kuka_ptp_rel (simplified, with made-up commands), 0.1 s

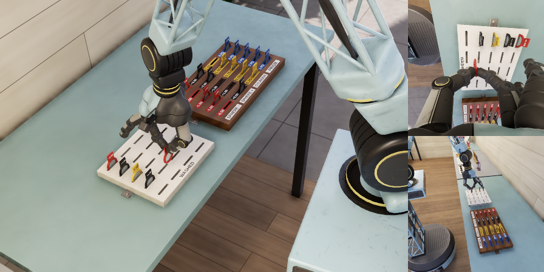R joints -22 25 -31 132 31 24 -25, 554 -43 112, 10 -2 -99, 99 -14 10, 0, tips 0 -12 175, 30 107 170, 0 10 177, -30 106 171. Torso joints 542. Camera 69 738 996, 32 -65 -69, -91 -41 -4

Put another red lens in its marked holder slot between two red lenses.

PTP_REL {A1 2.96, A2 0.65, A3 0.15, A4 -1.12, A5 0.53, A6 0.67, A7 -3.02}
SET_index({index_x 0.0, index_y -1.9, index_z 1.2})
SET_ring({ring_x 0.0, ring_y -2.0, ring_z 1.4})
